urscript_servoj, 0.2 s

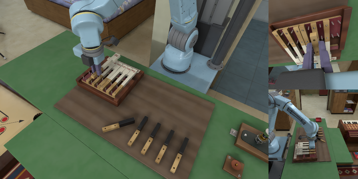R joints 9 20 -13 105 -12 65 -45, 495 -147 97, 0 1 -100, 6 -100 -1, 11. Torso joints 400. Camera 787 209 520, -54 -36 -76, -57 82 1
servoj([0.1562, 0.3449, -0.2212, 1.8363, -0.2106, 1.1398, -0.7872])
rq_move(215)
set_torso([0.400])

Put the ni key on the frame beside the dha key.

servoj([0.2236, 0.3898, -0.2296, 1.7825, -0.2019, 1.1500, -0.8669])
rq_move(255)
